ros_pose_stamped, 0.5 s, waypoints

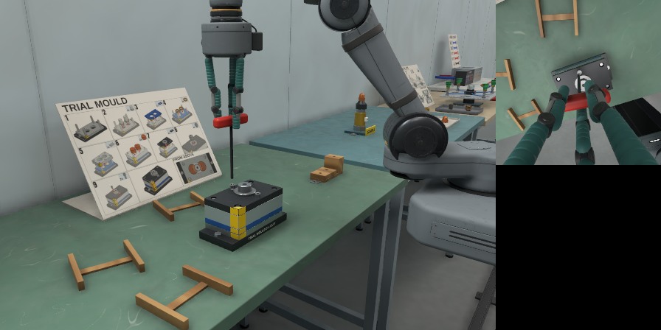R 508 287 244, 0 -1 -100, 40 -92 1, 29. Base. Camera -65 922 411, 60 -74 -30, -77 -63 -1
pose: {position: {x: 0.5076, y: 0.2869, z: 0.2438}, orientation: {x: 0.979, y: 0.204, z: 0.000, w: 0.006}}
gripper: {position: 0.0294}
base: {forward: 0.0000, left: 0.0000, turn_left: 0.000}

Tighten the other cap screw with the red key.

pose: {position: {x: 0.5064, y: 0.2914, z: 0.2441}, orientation: {x: 0.735, y: 0.679, z: 0.000, w: 0.001}}
gripper: {position: 0.0203}
